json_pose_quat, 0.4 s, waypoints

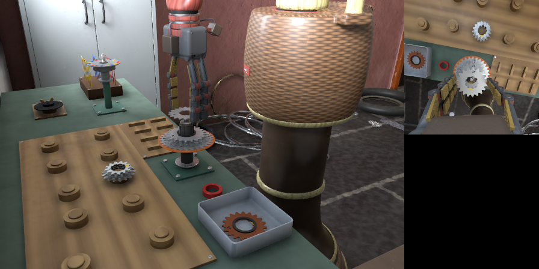R 452 345 150, 0 0 -100, 49 -87 0, 79. Camera 554 1088 421, -17 -90 -41, -98 18 0
{"arm": {"position": [0.452, 0.345, 0.150], "rotation": [0.000, -0.968, -0.251, -0.001], "gripper": 0.079}}

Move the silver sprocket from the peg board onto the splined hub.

{"arm": {"position": [0.453, 0.345, 0.129], "gripper": 0.068}}
